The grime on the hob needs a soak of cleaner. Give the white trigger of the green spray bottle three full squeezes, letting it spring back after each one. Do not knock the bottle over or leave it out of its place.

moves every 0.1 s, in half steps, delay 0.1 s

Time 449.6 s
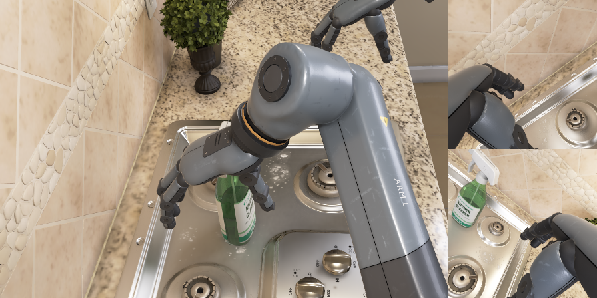C542 R547624442500600500401500512096t517487622i529606624m506607625r482607621e640618477 L490617357500600500599500488096t517513622i529394623m506393625r482393621e546616283

hold
Lm500502500
Lm500519499r501511502
Lm500544486r504542495
Li500501500m500555464r505563468
Lm500542457r504552450
Lm500519469r501524456
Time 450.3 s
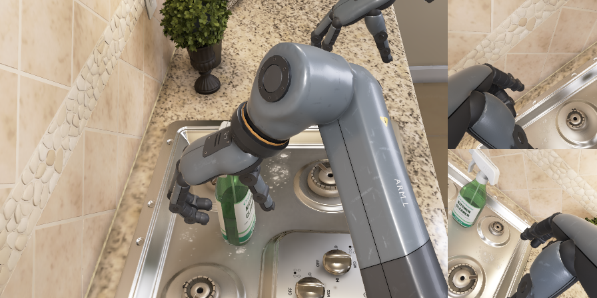C542 R547624442500600500401500512096t517487622i529606624m506607625r482607621e640618477 L490617357500600500599500488076t517513622i529395624m506446601r487449604e546616283

Lr500505478
Lm500502494r500501493
Lm500500495r500500495
R494502499497500500500 L503502503503496500500r500499496
R487508497491502502500 L505504509508490501500
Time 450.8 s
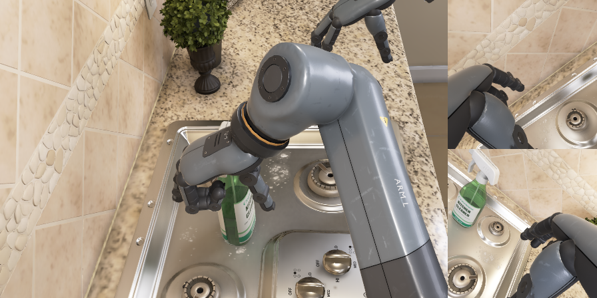C542 R547624442500600500401500512096t517487622i529606624m506607625r482607621e640618477 L490617357500600500599500488071t517513622i529395624m506456576r487461568e546616283

R478516495485502504500 L506508516517484502500
R469522494480502504500 L509510524524478504500
R465522495477502503500 L513512525524474504500
R463522497477502506500 L513514525524474504500
R465524495477502506500 L512514524524474504500
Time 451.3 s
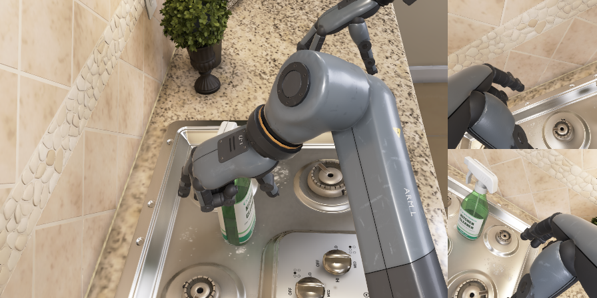C542 R540629440497599484401500514096t517487622i529606623m506607625r482607621e639619477 L492619363496598517600503507071t517513622i529395624m506456575r487460567e546620283

R464524494477504506500 L512514527527474504500
R464524494478504505500 L512514527527474504500
R465524492478502505500 L513514525525474502500
R465524492475502505500 L513514525525472502500
R464524494475502505500 L513514528524474504500
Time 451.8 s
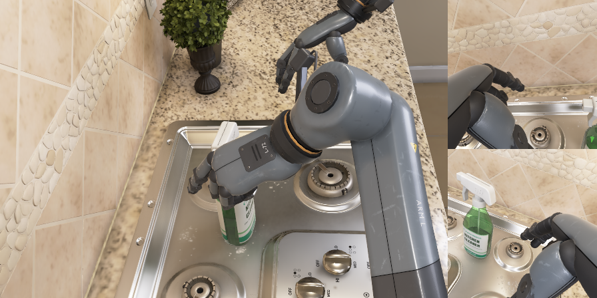C542 R530635438493593464401499516096t517487622i529606623m506607625r482607621e638619477 L495623371486591538595502532071t517513622i529395624m506456575r487460567e545627285

R464526494477504506500 L513514528524474504500
R464524494477504506500e493490498 L514514527524474504500e500518518
R464526494477502506500e490496500 L513514525527472504500e498518517
R464524494477504506500e481526505 L513514525527474504500
R464526494475504505500e475546508 L513516528525474502500
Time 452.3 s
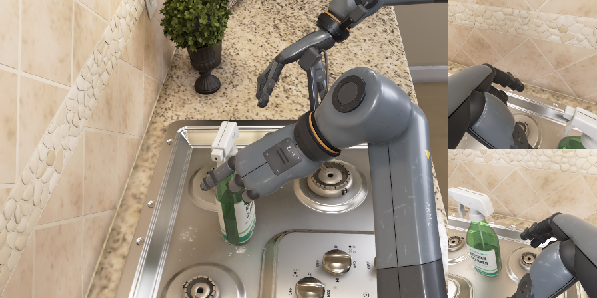C542 R520642436487582445402498519096t517487622i529606623m506607625r482607621e636617477 L498626379470579553584495554071t517513622i529395624m506456575r487460567e544633289

R464526494475502505500e471552506 L514516530524474504500
R464526494478502505500e473558504 L513516528524474504500
R465526492478504505500e473556502 L513514528525474502500
R465526492477504506500 L513514528525474502500
R464526494477504506500 L513514528525474505500
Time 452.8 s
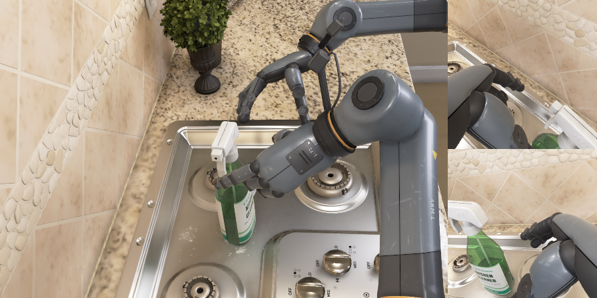C542 R511648434483569430402499522096t517487622i529606623m506607625r482607621e629632479 L501629386456567560570484569071t517513622i529395624m506456575r487460567e545639297

R464528494477504503500 L513516528525472505500
R465526492477502503500 L514516530524472504500
R465526492477502506500 L514514530525474502500
R465528492477504506500 L514514530527474504500
R468524493480504504500 L512514527522476505500e521534550
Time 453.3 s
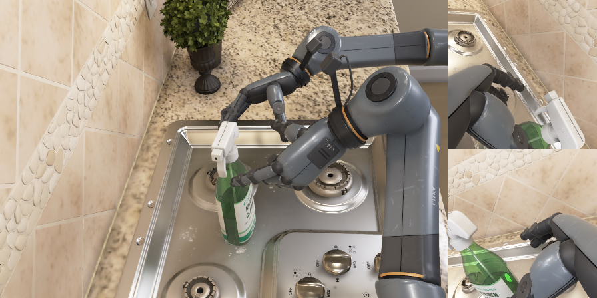C542 R500655431478550416403499525096t517487622i529606623m506607625r482607621e621647476 L504633395437549561550466580071t517513622i529395624m506456575r487460567e547645308

R475518495484502503500 L509510521517482504500e528546550
R486512496491502502500 L506506513511490501500e522534536
R496504498496502501500 Le511516517
hold
hold
